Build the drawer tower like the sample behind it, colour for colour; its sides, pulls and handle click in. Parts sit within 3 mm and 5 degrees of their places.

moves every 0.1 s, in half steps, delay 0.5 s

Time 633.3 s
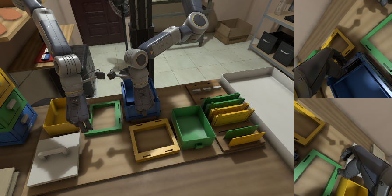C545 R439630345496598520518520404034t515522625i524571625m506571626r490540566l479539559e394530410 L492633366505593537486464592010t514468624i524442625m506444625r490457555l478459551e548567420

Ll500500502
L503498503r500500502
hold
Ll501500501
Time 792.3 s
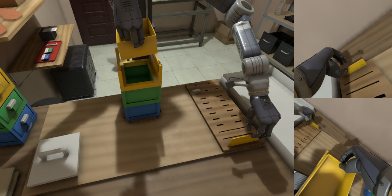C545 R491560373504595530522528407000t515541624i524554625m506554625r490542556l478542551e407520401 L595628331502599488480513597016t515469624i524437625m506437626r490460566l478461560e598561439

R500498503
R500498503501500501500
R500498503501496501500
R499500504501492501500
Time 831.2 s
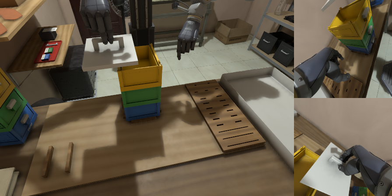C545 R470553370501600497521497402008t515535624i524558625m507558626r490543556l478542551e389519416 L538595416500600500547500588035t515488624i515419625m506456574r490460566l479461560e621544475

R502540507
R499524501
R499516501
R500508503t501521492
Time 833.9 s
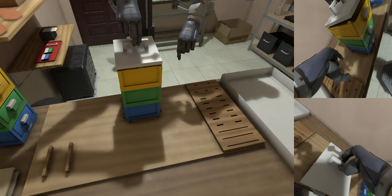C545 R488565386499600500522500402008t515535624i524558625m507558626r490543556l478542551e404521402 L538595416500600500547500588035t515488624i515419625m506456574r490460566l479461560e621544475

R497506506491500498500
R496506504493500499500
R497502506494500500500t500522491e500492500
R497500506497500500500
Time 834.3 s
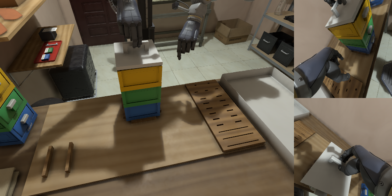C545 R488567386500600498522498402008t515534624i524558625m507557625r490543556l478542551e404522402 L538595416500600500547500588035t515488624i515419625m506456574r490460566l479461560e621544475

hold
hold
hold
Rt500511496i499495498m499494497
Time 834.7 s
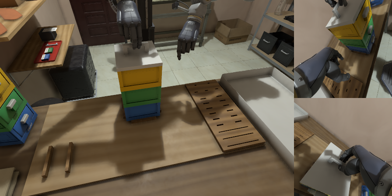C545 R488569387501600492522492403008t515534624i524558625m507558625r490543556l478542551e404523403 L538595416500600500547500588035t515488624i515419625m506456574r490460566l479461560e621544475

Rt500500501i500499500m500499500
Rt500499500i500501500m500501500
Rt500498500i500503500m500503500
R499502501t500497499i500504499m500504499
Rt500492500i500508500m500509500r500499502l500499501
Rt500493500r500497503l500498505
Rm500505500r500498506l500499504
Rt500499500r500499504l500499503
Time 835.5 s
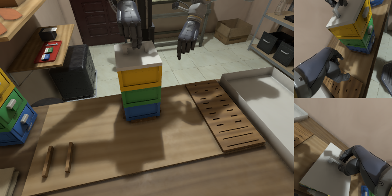C545 R488568387501600492522491403011t515533625i524559625m507559626r490543556l478542551e404522403 L538595416500600500547500588035t515488624i515419625m506456574r490460566l479461560e621544475

Rl501499504
Rr500500502l501499504
Rr500500502l501500504
R499492504r500500502l500500502
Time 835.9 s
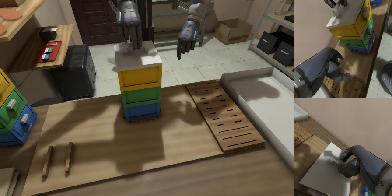C545 R488569387501600492522492403025t515527624i524567625m506567626r490541558l478540552e404522403 L538595416500600500547500588035t515488624i515419625m506456574r490460566l479461560e621544475

R499482504r500500502
R497464503r500500502
R496442502r500500502
R477436498
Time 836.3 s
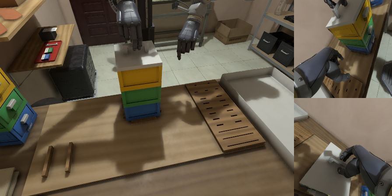C545 R488569387501600492522491403028t515525624i524568625m506569625r490540562l479539558e404522403 L538595416500600500547500588035t515488624i515419625m506456574r490460566l479461560e621544475

R449448493503500500500e448492542
R420474489e425516564
R403502487504502501500e411540578
R396520486506502500500e416558591
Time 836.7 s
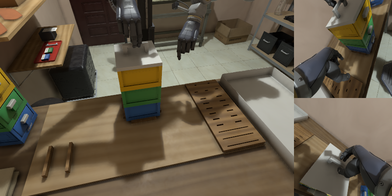C545 R488565387501600492522491403028t515525624i524568625m506569625r490540565l478539560e404521403 L538595416500600500547500588035t515488624i515419625m506456574r490460566l479461560e621544475

R395526484504500501500e423564601
R395528484504500501500e438564606
R393528486504500501500e456554606
R400524487504502501500
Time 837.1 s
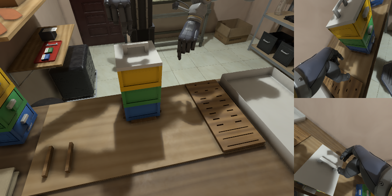C545 R478555385501600493522493403028t515525624i524568625m506569625r490540566l478539560e394519411 L539595416500600500547500588035t515488624i515419625m506456574r490460566l479461560e621544475

R412522489
R432518491503500503500
R456510495
R477504498
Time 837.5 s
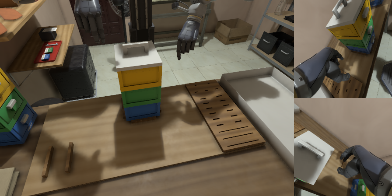C545 R455560382501600496521496402028t515525624i524568625m506569625r490540566l478539560e377533433 L538595416500600500547500588035t515488624i515419625m506456574r490460566l479461560e621544475

R492502500500500500500
hold
hold
hold
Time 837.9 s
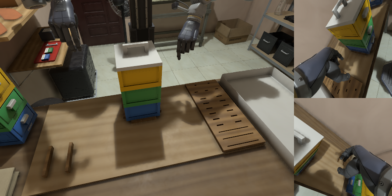C545 R436565379501600499521499402028t515525624i524568625m506569625r490540566l478539560e372542450 L538595416500600500547500588035t515488624i515419625m506456574r490460566l479461560e621543475

hold
hold
R503498503
hold
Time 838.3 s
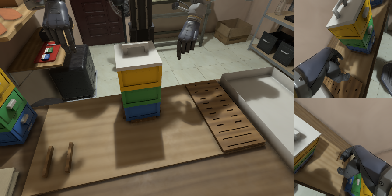C545 R433566378500600500521500402028t515525624i524568625m506569625r490540566l478539560e372543453 L538595416500600500547500588035t515488624i515419625m506456574r490460566l479461560e621543475

hold
hold
hold
hold
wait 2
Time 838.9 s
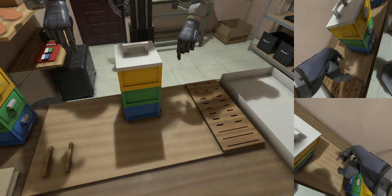C545 R433566378500600500521500402028t515525624i524568625m506569625r490540566l478539560e372543452 L538595416500600500547500588035t515488624i515419625m506456574r490460566l479461560e621543475

hold
hold
hold
hold
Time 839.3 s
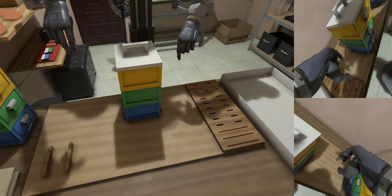C545 R433566378500600500521500402028t515525624i524568625m506569625r490540566l478539560e372543452 L538595416500600500547500588035t515488624i515419625m506456574r490460566l479461560e621543475

hold
hold
hold
hold
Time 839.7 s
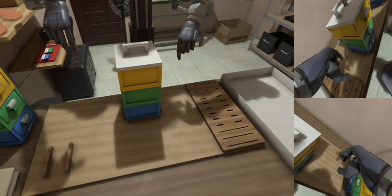C545 R433566378500600500521500402028t515525624i524568625m506569625r490540566l478539560e372543452 L538595416500600500547500588035t515488624i515419625m506456574r490460566l479461560e621543475

done
